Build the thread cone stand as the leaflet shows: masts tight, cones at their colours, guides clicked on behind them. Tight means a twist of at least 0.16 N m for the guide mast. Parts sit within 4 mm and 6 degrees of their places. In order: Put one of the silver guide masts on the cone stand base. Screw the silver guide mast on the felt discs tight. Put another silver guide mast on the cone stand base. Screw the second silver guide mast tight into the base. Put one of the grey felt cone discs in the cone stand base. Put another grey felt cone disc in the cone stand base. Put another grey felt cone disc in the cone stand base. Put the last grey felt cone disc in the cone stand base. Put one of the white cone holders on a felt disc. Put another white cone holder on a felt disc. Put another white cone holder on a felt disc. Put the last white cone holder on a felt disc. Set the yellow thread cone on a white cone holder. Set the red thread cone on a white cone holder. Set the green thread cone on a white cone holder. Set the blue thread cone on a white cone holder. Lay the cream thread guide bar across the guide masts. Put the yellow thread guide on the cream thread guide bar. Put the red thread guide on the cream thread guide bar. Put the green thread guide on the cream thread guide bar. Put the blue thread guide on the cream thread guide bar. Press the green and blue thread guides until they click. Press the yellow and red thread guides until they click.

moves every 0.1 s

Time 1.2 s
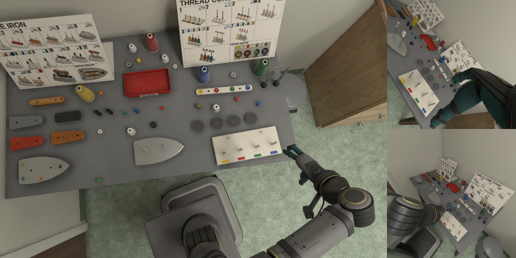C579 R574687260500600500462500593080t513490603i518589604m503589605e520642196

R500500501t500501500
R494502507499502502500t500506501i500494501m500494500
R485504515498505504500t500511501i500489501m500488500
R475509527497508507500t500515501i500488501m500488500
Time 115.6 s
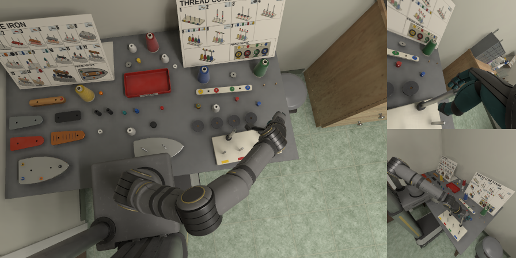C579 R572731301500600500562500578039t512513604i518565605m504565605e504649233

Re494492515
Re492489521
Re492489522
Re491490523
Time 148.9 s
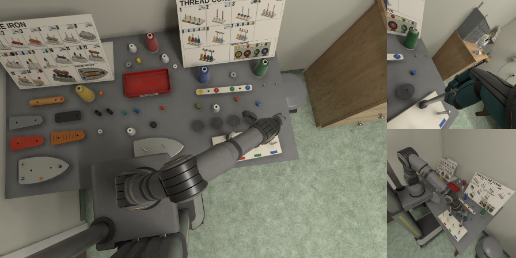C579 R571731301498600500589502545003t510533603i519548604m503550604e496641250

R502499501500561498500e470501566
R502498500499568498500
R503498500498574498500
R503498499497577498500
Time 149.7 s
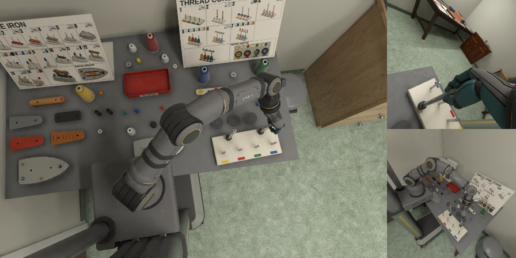C579 R572731301500600502543501410004t512531604i519547604m503549604e493657283

R499500499498559500500t505514495i499493497m500496498
R498500499498541501500t502505498i499498499m500498499
R498500499499523501500t500499500i500501500m500501500
Rt500499500i500502500
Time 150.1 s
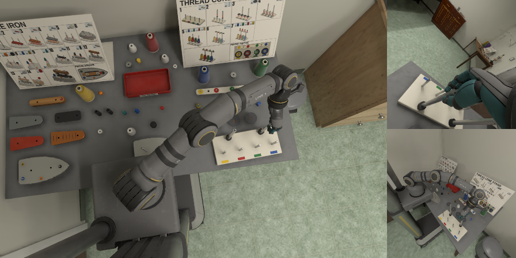C579 R573731301501600501500501400007t511528604i519548604m503549604e503675285

Rt500499500i500502500m500503500
Ri500503500m500503500
Rt500500499m500503500
Rt500500499i500501500
hold
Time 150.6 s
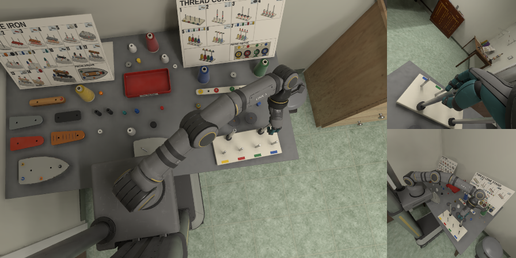C579 R572731301500600500499500400012t511527604i519551604m503552604e504676285

R500499501500492500500
R500499501500475500500
R499499501500458500500e469447499
R498499501500443500500
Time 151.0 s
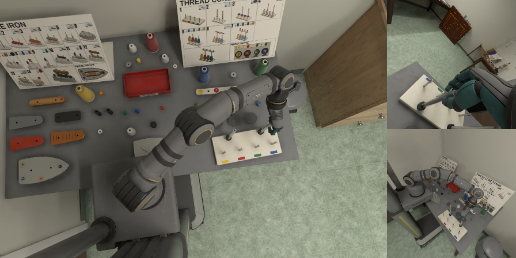C579 R573731301500600500519500402013t511526604i519551604m503553604e500668285

R498499501500432500500
R497499501500425500500t500501500
R497499501500422500500
R496500501500422500500
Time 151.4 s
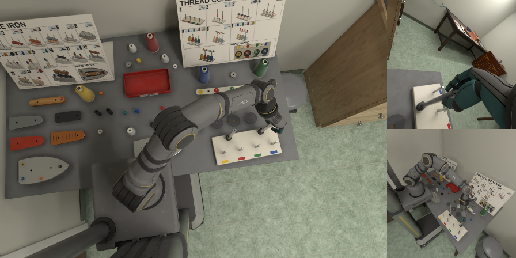C579 R573731301499600500582501443013t512526604i519551604m503553604e489649278

R497500501500423500500
R497500501501428499500
R498499501501435499500t500499500
R500498500501441498500
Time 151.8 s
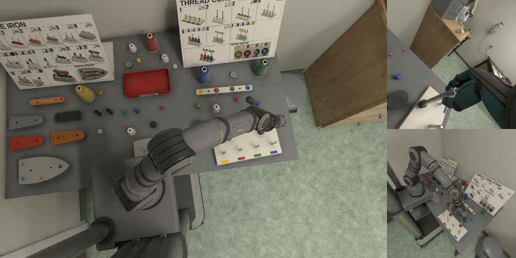C579 R571732301498600499598502520013t512527604i519552604m503553604e490641262

R501497500501443499500i500499500e535509427
R501496500502442499500
R502495501502439500500
R502493501503433500500
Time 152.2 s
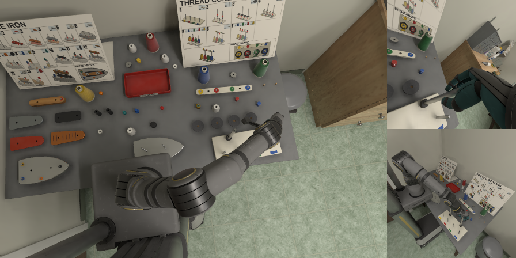C579 R571732301499600497567503575014t512526604i519551604m503553604e502646240

R503493500504428500500
R503494498504424500500t500499500i500501500
R503496497503424500500t501499501i499502501m500501501
R502499497502429501500
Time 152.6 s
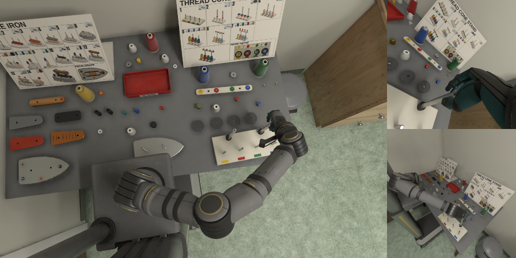C579 R571730301501600499492501600015t512525604i519552604m503553604e516666230

R501501498501434501500
R499502498500447502500t501505500i500497500m500496500
R498501498500466502500t500506500i500496500m500495500
Ri500495500m500495500
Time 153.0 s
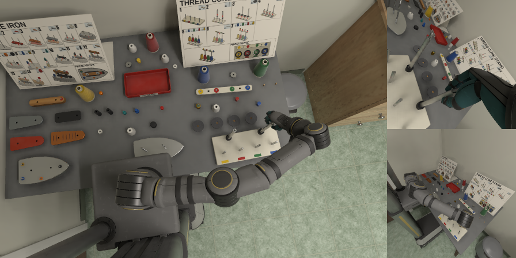C579 R572731301501600500435500576011t513527605i518551605m503551605e522681247

R498500499t500503499i500499500m501500500
Rt501509497i499496498m501500499
R499500500500501500500t502511496i499495498m500499499
R499500501500509500500i500495498m500498499
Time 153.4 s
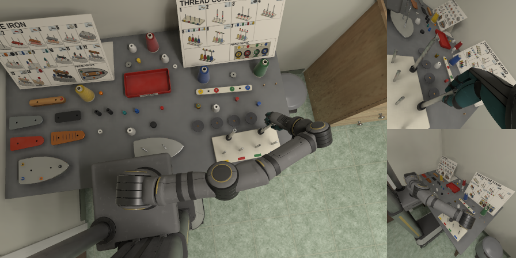C579 R572731301500600500432500573007t512530604i517549605m504550605e522682249

R499499501500527500500t502513495i500493497m500497498
R499499502500544500500t502516494i500491496m500496498
R498499502500559500500
R498499502500568500500t503517494i499490497m500496499
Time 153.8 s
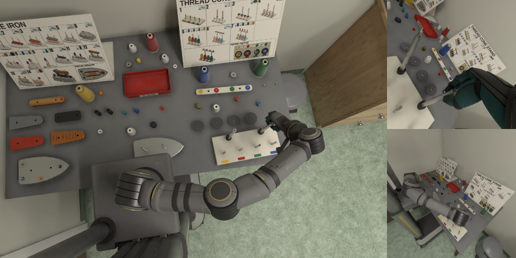C579 R572731301500600499464501593005t511531604i519548604m503549604e519673235

R498499502501574500500
R498500502501577500500
R499501501501573500500
R499501501500567499500t505515494i499494497
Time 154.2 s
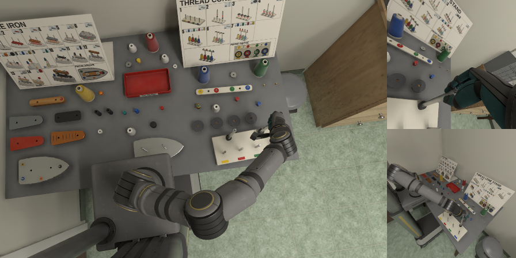C579 R571731301499600499543501590004t510531604i518546605m503549604e507652232

R500501501500562499500t505513496i499495498m501497499e457458567
R501500500500559499500t506512496
R501499501501557499500e463484569
R501499501500559499500t506512496i499493497m500495498
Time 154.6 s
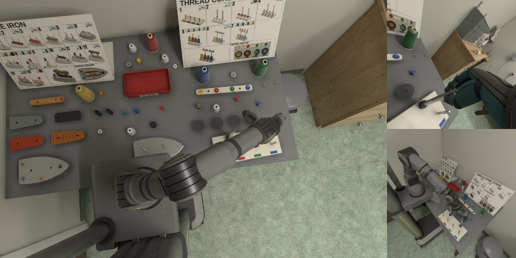C579 R571731301498600500590502544004t510532604i519548605m504550605e494641254

R502499501500565498500
R502499500498572498500e483518561
R502498500497576498500i498491497
R502498499497578498500t505513495i498491496
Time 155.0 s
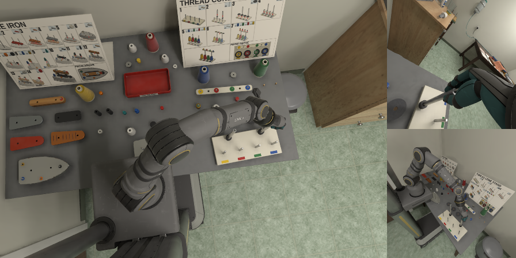C579 R572731301498600502596502471004t512531604i519548605m503549604e487644272

R502499499497578499500
R500499499498576499500i499492497m500497499
R499499500498569500500
R499499499498563500500
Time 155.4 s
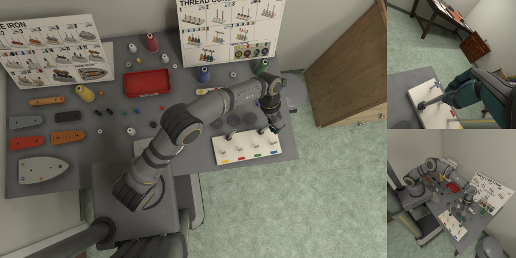C579 R572731301500600502542501409005t513530604i518547604m503548604e495660284

R498500500498549501500t502508497i500496498m500499499
R498500499499530501500t501500500i500500499m500500499
Rt501499500i500501500m500501500
Rt501499500i500502500m500502500
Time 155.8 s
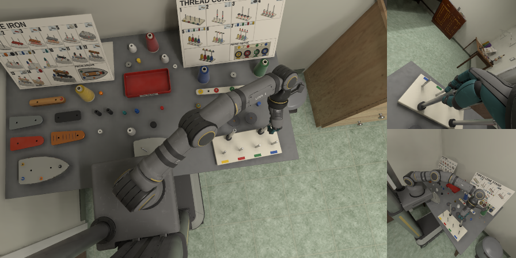C579 R573731301501600501501501400008t512528605i518548604m503548604e504675285

Rt501499499i500503500m500503500
Rt500498500i500503500m500503500
Rt500498500
Ri500501500
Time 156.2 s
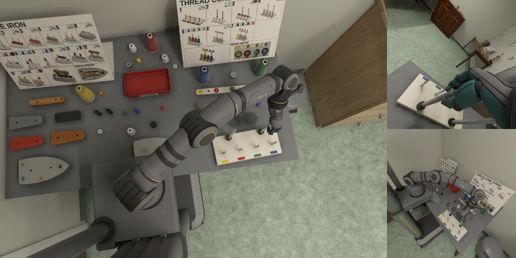C579 R572731301500600501500501400013t512525604i518551604m503552604e504675285

R499499501499497500500m500501500
R500499501500482500500t500499500i500502501m500502501
R500499501500463500500
R499499501500447500500i500502501e463439495
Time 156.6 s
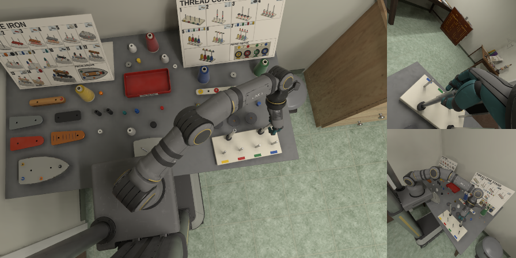C579 R573731301500600500522500402016t512525604i518553605m503553605e500670285

R498499501500438500500m500501500
R497499501500433500500i500501500
R497500502500431500500
R497500502500431500500
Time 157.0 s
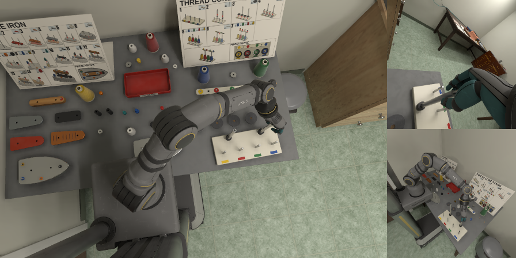C579 R572731301499600500581501442017t512524604i518554605m503554605e489651280

R497500502500431499500
R497500501500434499500
R498500500500438500500
R499498500500448499500t500504500i500496500m500497500
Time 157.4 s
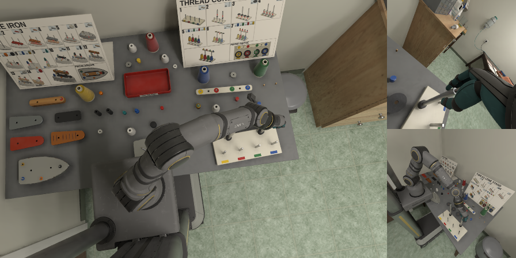C579 R571732301499600499600501510017t512524604i518554605m503554605e487642268

R501497500501465499500t500505500i500495500m500496500
Rt500505500
Rt500502500
R500499501501499500500t501504499i499497499m501500500
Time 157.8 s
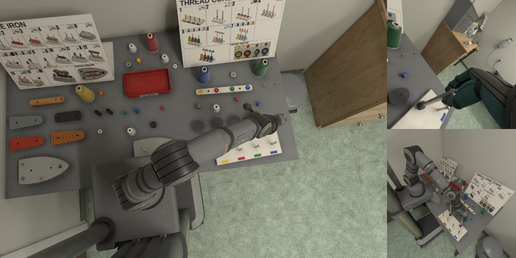C579 R572731301500600500595500532009t512529605i518550606m503550605e491640259

R500499500500501500500t501509496i499494497m501499499
R500500500500506500500t501507497i499495498
R500500500500521500500t501507498i500494499m500498500
R500499500500537500500t501508498i500493498m500498500e487506535
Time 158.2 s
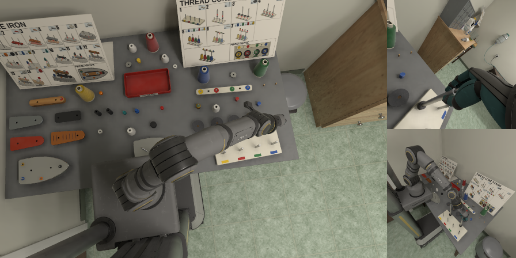C579 R572731301500600500598500521007t513530604i518549605m504550605e490640261

R500499501500551500500t501510497i500492497m500497499
R501499500499560499500t502512496i499491496m500496498
R502499500499565499500t503513495
R501498499499568499500t503514495i499491497m500496498
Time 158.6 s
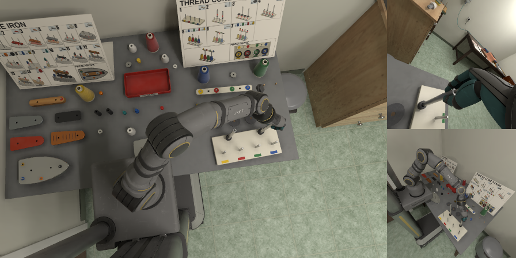C579 R572731301499600501591501458005t511531604i518548604m504549604e487645274

R501498499499568499500t503516494i499490496
R500499498499568499500t505517493m500496498
R499499499499566500500
R499499499500562500500t508517493i498493497m500495498
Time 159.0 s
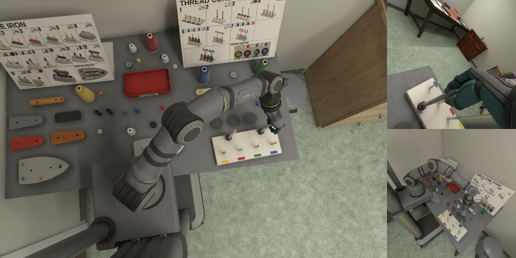C579 R573731301501600500538500407003t507532603i519545604m503550604e493660285

R498499499500553501500t510516494
R498499498500535501500
hold
Rt512516494i499495498m501493497
